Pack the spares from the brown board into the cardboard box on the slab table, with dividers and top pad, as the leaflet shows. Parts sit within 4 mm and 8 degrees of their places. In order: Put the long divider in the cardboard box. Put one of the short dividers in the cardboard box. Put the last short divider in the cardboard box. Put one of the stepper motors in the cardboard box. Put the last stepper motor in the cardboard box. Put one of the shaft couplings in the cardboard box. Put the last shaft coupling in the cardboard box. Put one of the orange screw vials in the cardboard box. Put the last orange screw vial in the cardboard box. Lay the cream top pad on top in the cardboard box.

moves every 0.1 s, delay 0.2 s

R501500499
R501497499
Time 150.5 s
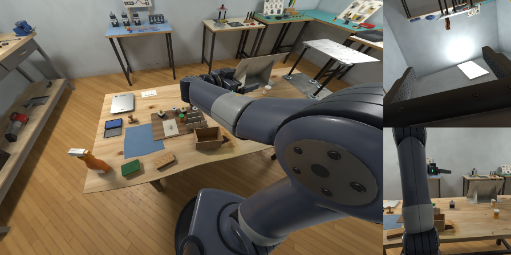C553 R553568360587512548451503587110e540527264

R501491500e500492500
R501483500e500483501
R501477499e500478500
R501473499e501478498
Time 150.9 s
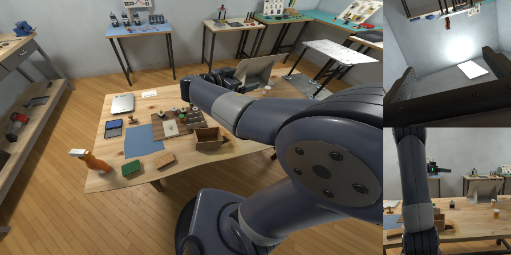C553 R553567361587512548451503587110e540528264

R501475499e501479499
R501479499e500480500
R501481500e500480500
R501480500e500480501
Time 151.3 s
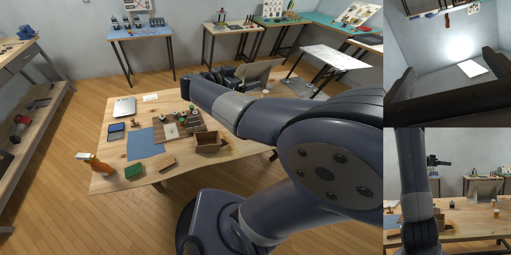C553 R553566360587512548451503587110e540528263

R501480499e500480501
R501481499e500479501
R501485499e499479502
R501492500e499487502
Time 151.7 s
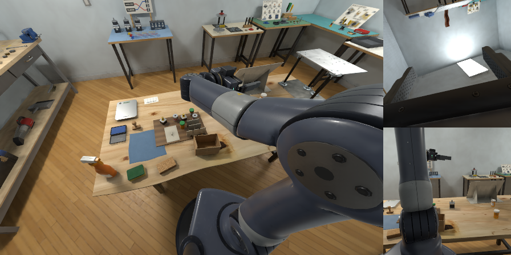C553 R553566360587512548451503587110e540528263

hold
hold
hold
hold
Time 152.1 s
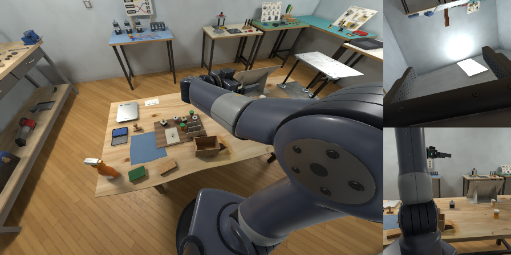C553 R553568361587512548451503587110e540527264

hold
B501498503
B504493510
B508486519
B511480527
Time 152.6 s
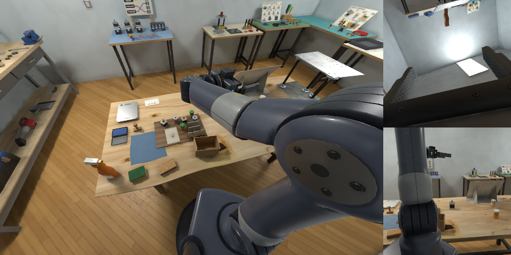C553 R553568361587512548451503587110e540527264

B514475535
B518470543
B522465550
R501500500 B525460557
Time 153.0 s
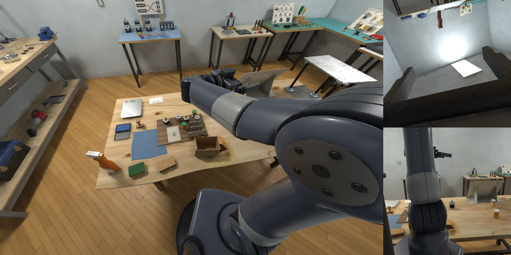C553 R553568361587512548451503587110e540527264

B527456563
B529453567
B532449573
B534447577
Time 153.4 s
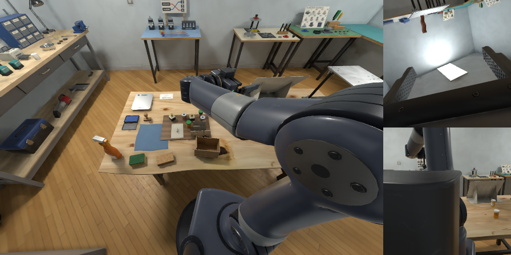C553 R553568360587512548451503587110e540527264

B535445580
B536444581
B537443583
B537443583
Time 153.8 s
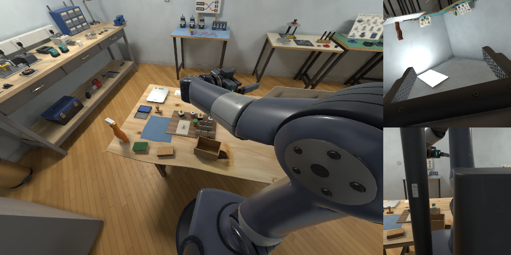C553 R553568361587512548451503587110e540527264

B537443583
B536444580
B535446577
B534448576
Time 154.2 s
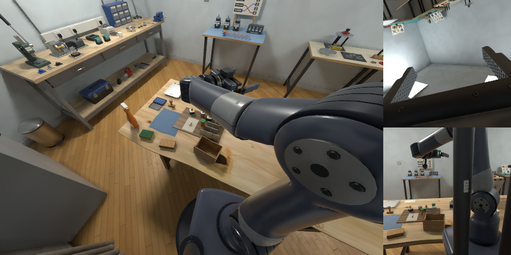C553 R553568361587512548451503587110e540527264

B531451571
B528455565
B525459559
B523463554
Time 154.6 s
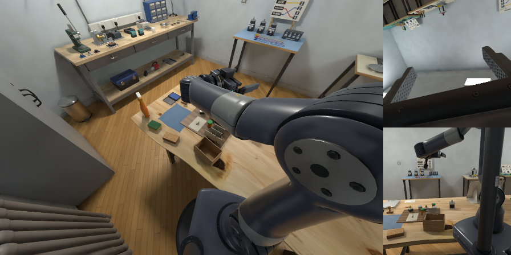C553 R553568360587512548451503587110e539527264

B520468546
B516472539
B512478530
B509484523
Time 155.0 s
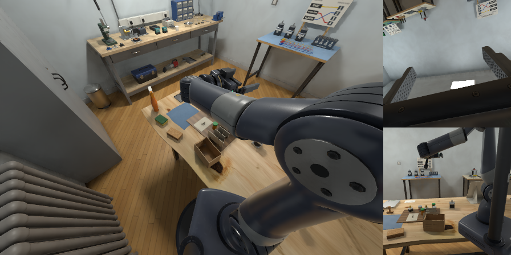C553 R553568360587512548451503587110e539527264

B506491514
hold
hold
hold
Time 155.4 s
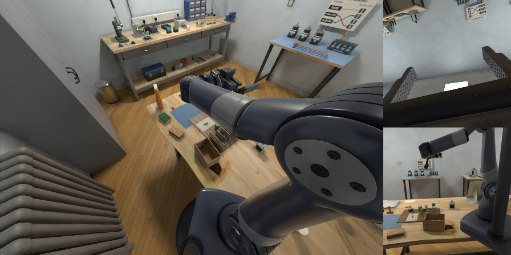C553 R553568360587513548451503587110e539527264

hold
hold
R515502497499501502500
R530505494497502504500
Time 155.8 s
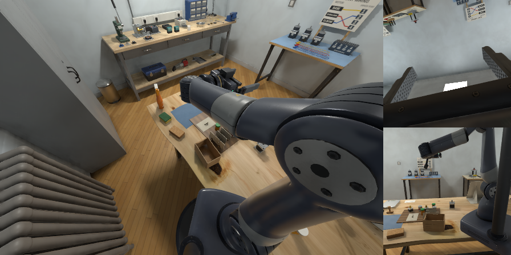C553 R553568360587512548451503587110e540527264

R543508491495502506500
R549509490495502507500
R552510489494503508500
R553510489494503508500
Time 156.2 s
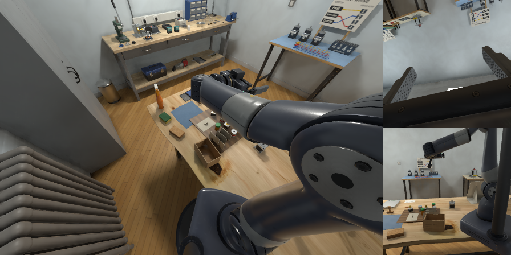C553 R564570359587519546452504588110e543526260

R553510489494503508500
R552510489494503508500
R552511489494504507500
R552511489494504507500
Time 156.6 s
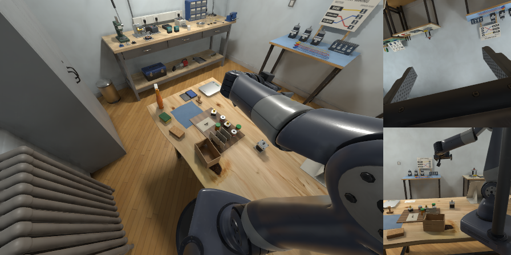C553 R584574355586531541455506589110e547525253

R553511489494504507500
R552510489494503507500
R552511490494503507500
R552511490494504507500
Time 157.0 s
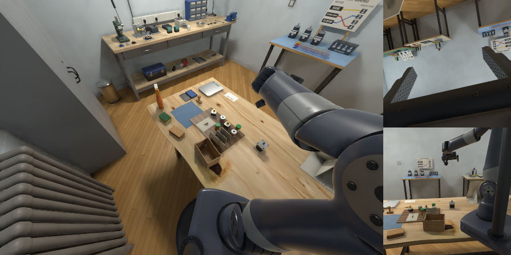C553 R609579350583545532460510591110e548525252

R552512489494504507500
R551511489494504507500
R552511489494504507500
R552512490494504506500
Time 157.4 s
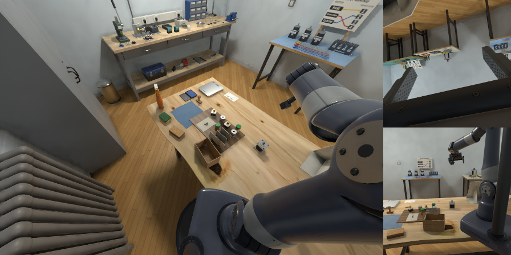C553 R631584346579556523463514592110e552526258

R552512489494504506500
R551512489494504506500
R550512489494504506500
R552512489493504506500
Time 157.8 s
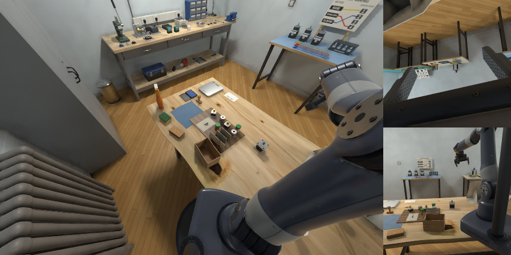C553 R654590342574566513467519592110e562528268

R551512489493504506500
R551512489494504506500
R551512488494504506500
R549512489494504505500
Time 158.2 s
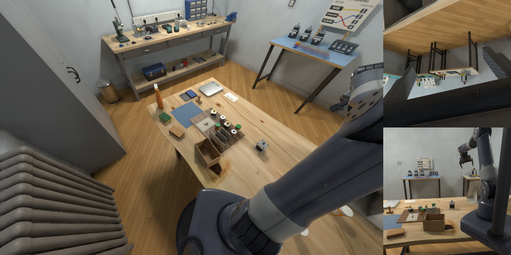C553 R676595337568574502470525592110e577535278

R548512489494504505500
R545511490494504505500
R537508492495503504500
R526505494497502502500
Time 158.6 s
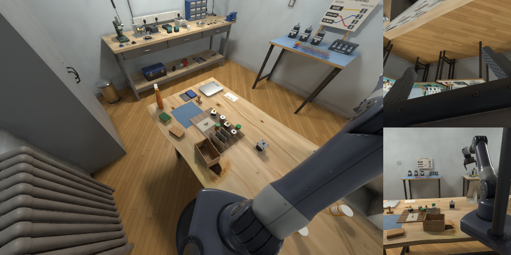C553 R697601333560579491473531591110e595548286

R513501496
hold
hold
hold
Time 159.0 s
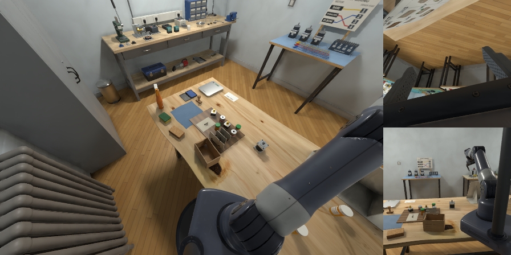C553 R709604330556581485474534590110e607562290

hold
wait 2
R498498499
hold
hold
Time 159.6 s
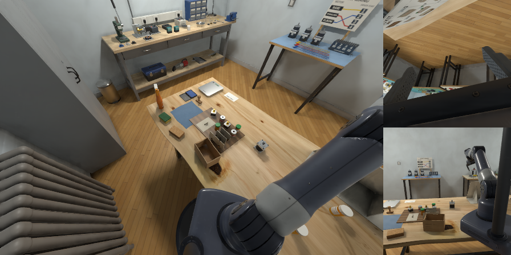C553 R709604331557581485474534590110e607561290

R499500499499500500500
hold
R492501501501501500460
R479505503504504501460
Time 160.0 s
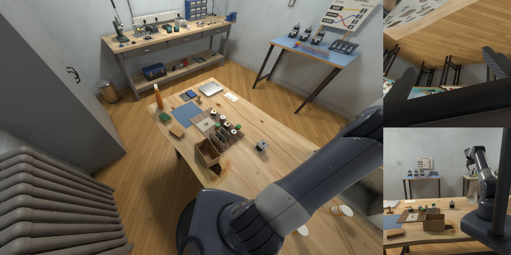C553 R709604330557581485474535590110e607561290

R465509505506507503460
R455512508507509504460
R449514509508510504460
R447516509508511504460
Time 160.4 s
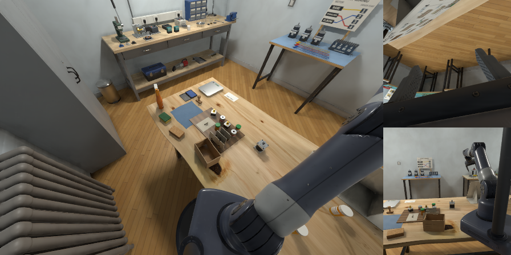C553 R699607332553583486480529594085e602555289

R448516508508511505465
R448516508507511505500
R448515509507511505500
R447516509507511505500
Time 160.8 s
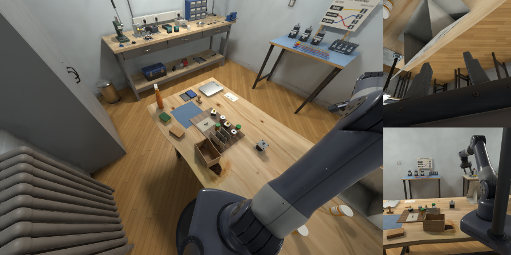C553 R677614336546588488494517598049e590546287

R449516508507511505500
R448517509506511505500
R448517509506511505500
R449517509506511505500
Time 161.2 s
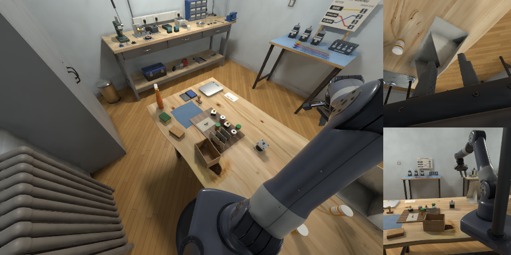C553 R654621340538592490510507599036e581540285

R449516508506512505500
R448517509505512506500
R448517509505512506500
R449518509505512505500
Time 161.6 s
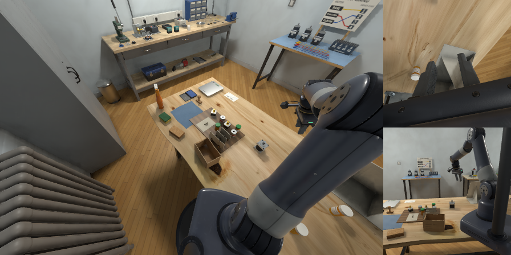C553 R632629344530595492527499596036e573537285

R449518508505512505500
R449518508504511506500
R450518509504511506500
R450518509504512506500
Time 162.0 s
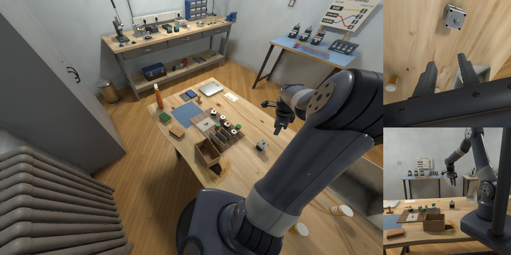C553 R609637348522597494544496590036e567535286

R449518509504512506500
R450518509504512506500
R449519508503512506500
R450518509503512506500
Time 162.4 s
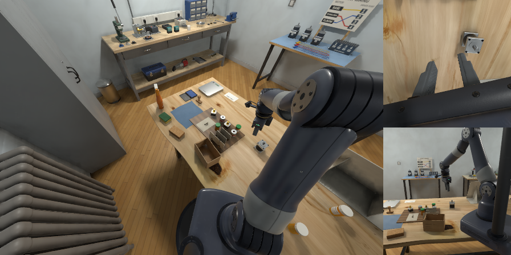C553 R587645352513599496560495580036e561536289

R451518509502512506500
R453518508502511506500
R458516507502510505500
R468512505502508504500
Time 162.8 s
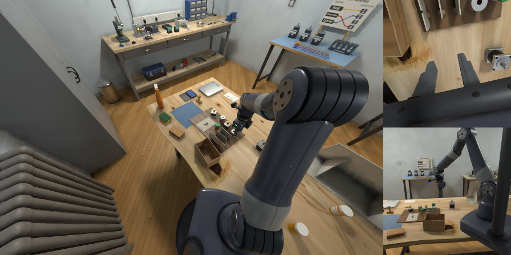C553 R566653356505600498574498568036e555537294

R481507503501505503500
hold
hold
hold
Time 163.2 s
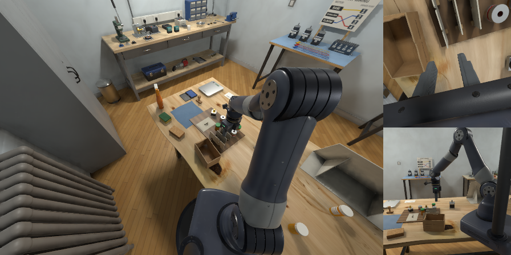C553 R554658358500600499580500560036e551540298

R500499499
hold
R501499499
hold
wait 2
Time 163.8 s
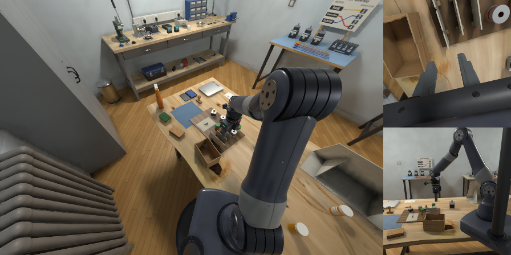C553 R554657358500600499580500560036e551540298

R497512503500500500488
R493524506
R491533508
R492537508
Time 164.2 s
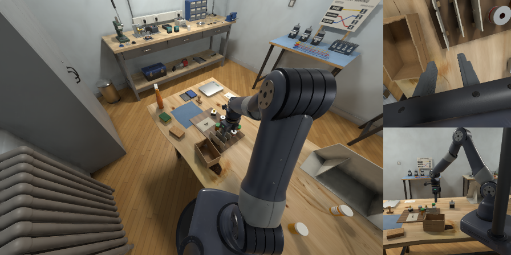C553 R553659359500600500580500560036e551541300

R495537505
R498533501501499500500
R500528499
R501523499
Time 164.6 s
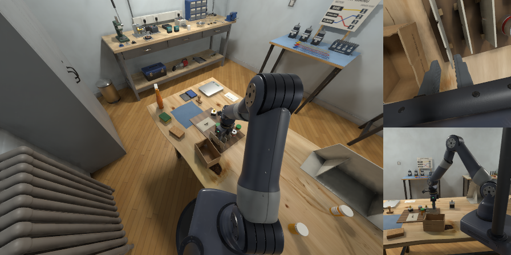C553 R550677362500600499580501560024e550549310

R501520499
R500518499
R500514499
R500509499
